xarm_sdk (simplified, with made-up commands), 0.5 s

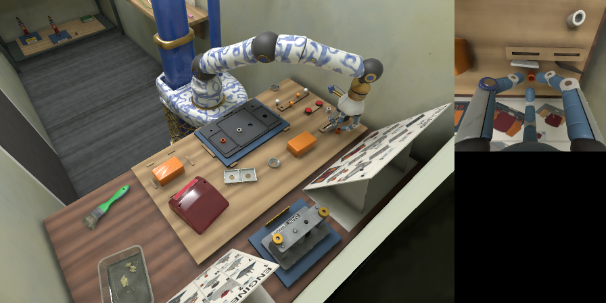R 584 256 823, -6 0 -100, 48 88 -3, 24, tips 0 -20 146, 17 10 147, -17 10 146. Base. Camera 878 -520 1574, -49 37 -79, 63 78 -2
arm.set_servo_cartesian([584.0, 255.9, 823.5, -178.4, -3.4, 151.0])
arm.set_gripper_position(144)
arm.move_thumb(0.0, -20.4, 146.2)
arm.move_index(17.2, 9.9, 146.5)
arm.move_middle(-17.4, 9.7, 146.1)
base.move(0.0, 0.0, 0.0)

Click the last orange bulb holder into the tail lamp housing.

arm.set_servo_cartesian([587.6, 258.7, 807.4, -178.4, -3.4, 152.5])
arm.set_gripper_position(146)
arm.move_index(17.3, 10.1, 146.3)
arm.move_middle(-17.8, 10.0, 146.1)
base.move(0.0, 0.1, 0.0)
